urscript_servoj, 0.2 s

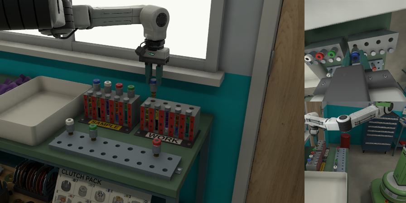R joints -35 72 87 67 -73 -86 -32, 902 -25 981, 0 0 -100, -1 -100 0, 27. Torso joints 548. Base. Camera -131 -412 1434, 84 32 -44, 36 -93 2
servoj([-0.6153, 1.2621, 1.5127, 1.1756, -1.2669, -1.5067, -0.5525])
rq_move(182)
set_torso([0.548])
set_base([0.000, 0.000, 0.0000])

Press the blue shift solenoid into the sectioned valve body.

servoj([-0.6155, 1.2497, 1.5181, 1.1725, -1.2549, -1.4943, -0.5520])
rq_move(211)
set_base([0.000, 0.000, 0.0001])
